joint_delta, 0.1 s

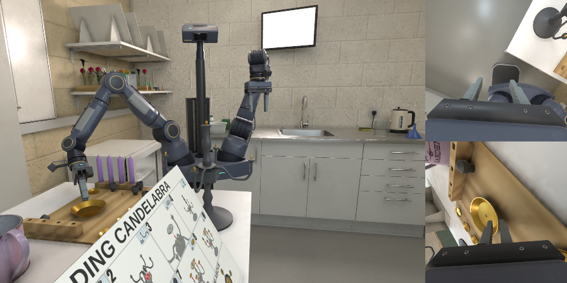R joints 55 27 -10 98 51 48 -37, 380 -527 944, 59 25 -77, -71 -31 -64, 15. L joints -20 -11 8 103 -19 91 26, 304 196 1244, 12 0 -99, 0 -100 0, 60. Torso joints 573. Base. Camera 1343 -249 1330, -96 22 -20, 22 97 -1

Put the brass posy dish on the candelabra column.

R497515507499510484492500 B500500500
